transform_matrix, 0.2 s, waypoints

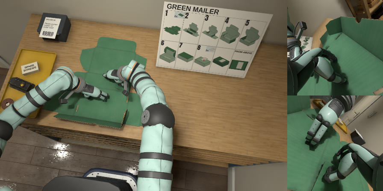R 599 -12 20, 0 3 -100, 30 95 3, 27, tips 16 12 90, 13 66 91, 5 36 63. L 511 52 14, 0 0 -100, -7 100 0, 56, tips 12 -3 105, 18 -71 105, 3 -72 104. Base. Camera 214 -200 950, 34 5 -94, 14 -99 0
right matrix: -0.954 0.301 0.003 0.599 0.301 0.953 0.031 -0.012 0.006 0.031 -1.000 0.020; gripper: 0.027; thumb: 0.016 0.012 0.090; index: 0.013 0.066 0.091; middle: 0.005 0.036 0.063
left matrix: -0.998 -0.066 0.003 0.511 -0.066 0.998 0.002 0.052 -0.003 0.001 -1.000 0.014; gripper: 0.056; thumb: 0.012 -0.003 0.105; index: 0.018 -0.071 0.105; middle: 0.003 -0.072 0.104
base: 0.000 0.000 0.000

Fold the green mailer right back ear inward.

right matrix: -0.953 0.302 0.003 0.600 0.302 0.953 0.033 -0.013 0.007 0.032 -0.999 0.019; gripper: 0.026; thumb: 0.015 0.013 0.090
left matrix: -0.998 -0.066 -0.002 0.511 -0.066 0.998 0.023 0.054 0.001 0.023 -1.000 0.000; gripper: 0.058; thumb: 0.013 -0.004 0.105; index: 0.018 -0.074 0.106; middle: 0.003 -0.075 0.105
